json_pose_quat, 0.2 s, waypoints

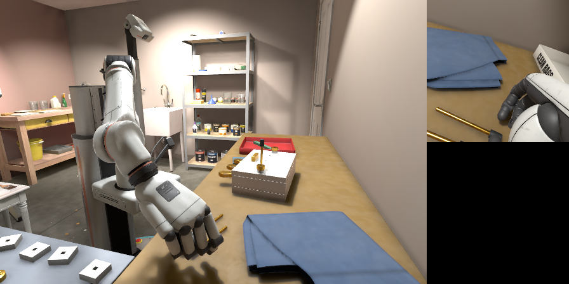R 633 -279 22, 3 24 -97, 99 -11 0, 16, tips 24 40 155, 25 93 156, 9 62 105, -14 57 94, -31 55 84. Base. Camera 931 -649 385, -54 81 -24, 84 55 -2
{"arm": {"position": [0.633, -0.279, 0.022], "rotation": [0.080, -0.740, -0.662, -0.091], "gripper": 0.016, "thumb": [0.024, 0.040, 0.155], "index": [0.025, 0.093, 0.156], "middle": [0.009, 0.062, 0.105], "ring": [-0.014, 0.057, 0.094], "little": [-0.031, 0.055, 0.084]}, "base": [0.000, 0.000, 0.000]}

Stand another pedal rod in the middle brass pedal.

{"arm": {"position": [0.633, -0.281, 0.009], "rotation": [0.081, -0.737, -0.665, -0.090], "index": [0.024, 0.092, 0.156], "little": [-0.030, 0.055, 0.084]}}
